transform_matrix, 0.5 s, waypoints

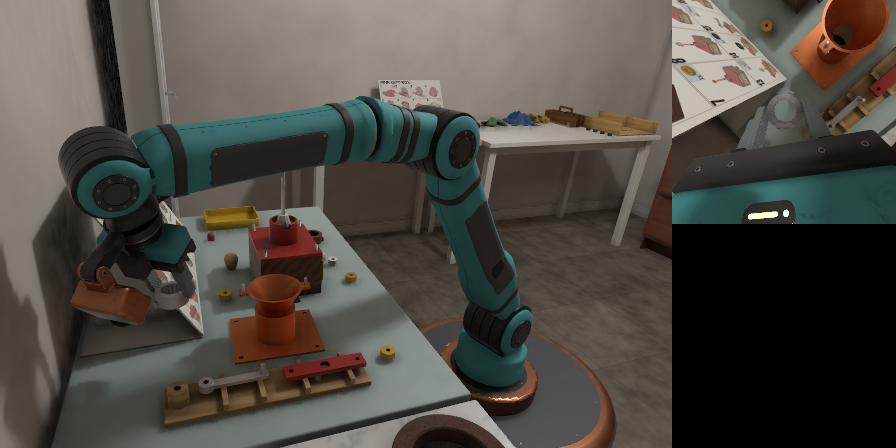R 860 17 141, -29 -30 -91, -72 69 0, 47. Base. Camera 957 650 506, -47 -79 -39, -87 50 4
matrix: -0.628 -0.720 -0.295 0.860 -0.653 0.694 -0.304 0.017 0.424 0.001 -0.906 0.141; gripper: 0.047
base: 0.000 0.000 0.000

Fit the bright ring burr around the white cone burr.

matrix: -0.178 -0.980 -0.086 0.709 -0.886 0.198 -0.419 -0.038 0.428 0.002 -0.904 0.244; gripper: 0.037
